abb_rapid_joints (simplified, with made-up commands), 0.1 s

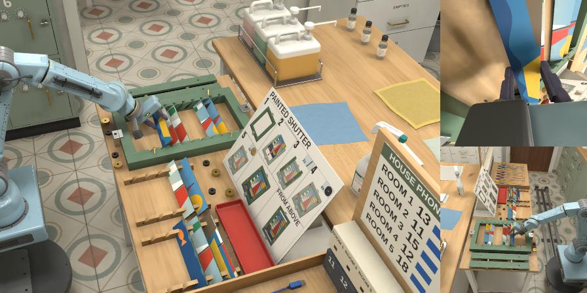R joints 3 14 0 111 -1 18 -96, 607 -26 884, 64 -2 -77, 77 -8 64, 39. Torso joints 290. Base. Camera 329 -1312 1968, 28 69 -67, 93 -36 2
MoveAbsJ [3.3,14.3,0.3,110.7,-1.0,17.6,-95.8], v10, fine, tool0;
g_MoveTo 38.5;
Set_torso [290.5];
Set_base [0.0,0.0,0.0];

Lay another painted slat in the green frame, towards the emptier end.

MoveAbsJ [4.3,14.3,1.0,111.6,-0.2,16.7,-96.5], v50, fine, tool0;
g_MoveTo 0.0;
Set_base [0.0,0.1,0.0];
